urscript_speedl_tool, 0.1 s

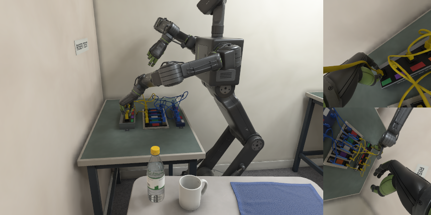R -55 208 1337, -45 70 56, -41 40 -82, 29, tips 15 25 125, 24 68 126, 6 69 126, -10 40 66, -21 39 60. L -200 471 1144, -1 100 2, 99 1 13, 2, tips 15 -37 124, 17 -62 126, 7 -45 63, -10 -43 56, -22 -42 51. Base. Camera 553, 0 35 94, 100 1 0

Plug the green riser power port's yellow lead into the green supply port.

speedl(in_tool([0.003, -0.001, -0.005, 0.00, 0.00, 0.00]), a=5) # right
rq_move(178) # right
set_thumb([0.000, 0.000, 0.000]) # right
set_index([0.000, 0.000, 0.000]) # right
set_middle([0.000, 0.000, 0.000]) # right
set_ring([0.000, 0.000, 0.000]) # right
set_little([0.000, 0.000, 0.000]) # right
speedl(in_tool([-0.001, 0.002, 0.004, 0.00, 0.00, 0.00]), a=5) # left
rq_move(255) # left
set_thumb([-0.013, 0.111, 0.060]) # left
set_index([-0.018, -0.120, 0.066]) # left
set_middle([0.000, 0.000, 0.000]) # left
set_ring([0.000, 0.000, 0.000]) # left
set_little([0.000, 0.000, 0.000]) # left
set_base([0.000, 0.000, 0.00])
